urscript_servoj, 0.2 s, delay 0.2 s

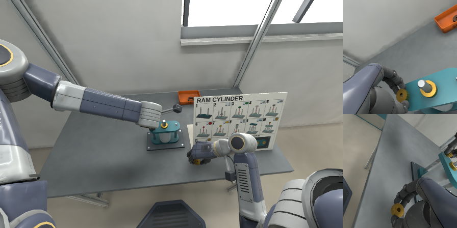R joints -40 -9 47 121 44 -101 -64, 315 -144 52, 0 0 -100, 33 94 0, 20, tips 15 29 124, 24 64 125, 6 64 125, -10 43 56, -22 42 51. L joints 14 108 -116 107 63 -73 117, 462 52 154, -1 0 -100, -97 -26 0, 20, tips 16 -30 123, 24 -65 125, 6 -64 124, -10 -41 57, -21 -41 52. Torso joints 591. Base. Head -5 50. Camera 109 -7 648, 64 -5 -77, -9 -100 0
servoj([-0.6910, -0.1569, 0.8289, 2.1052, 0.7608, -1.7552, -1.1132]) # right
rq_move(201) # right
set_thumb([0.015, 0.029, 0.124]) # right
set_index([0.024, 0.064, 0.125]) # right
set_middle([0.006, 0.064, 0.125]) # right
set_ring([-0.010, 0.043, 0.056]) # right
set_little([-0.022, 0.042, 0.051]) # right
servoj([0.2475, 1.8869, -2.0292, 1.8737, 1.1065, -1.2719, 2.0344]) # left
rq_move(203) # left
set_thumb([0.016, -0.030, 0.123]) # left
set_index([0.024, -0.065, 0.125]) # left
set_middle([0.006, -0.064, 0.124]) # left
set_ring([-0.010, -0.041, 0.057]) # left
set_little([-0.021, -0.041, 0.052]) # left
set_torso([0.591])
set_base([0.000, 0.000, 0.0000])
set_head([-0.0858, 0.8716])

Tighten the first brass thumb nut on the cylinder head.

servoj([-0.6914, -0.1577, 0.8285, 2.1052, 0.7606, -1.7546, -1.1133]) # right
rq_move(241) # right
set_thumb([0.015, 0.045, 0.119]) # right
set_index([0.023, 0.056, 0.123]) # right
set_middle([0.006, 0.056, 0.123]) # right
set_ring([-0.010, 0.043, 0.055]) # right
set_little([-0.021, 0.042, 0.051]) # right
servoj([0.5677, 1.8609, -1.9959, 1.9414, 1.0100, -0.7121, 1.2272]) # left
rq_move(242) # left
set_thumb([0.016, -0.048, 0.118]) # left
set_index([0.023, -0.058, 0.123]) # left
set_middle([0.006, -0.058, 0.122]) # left
set_ring([-0.011, -0.042, 0.057]) # left
set_little([-0.021, -0.041, 0.051]) # left
set_base([0.000, 0.000, -0.0001])
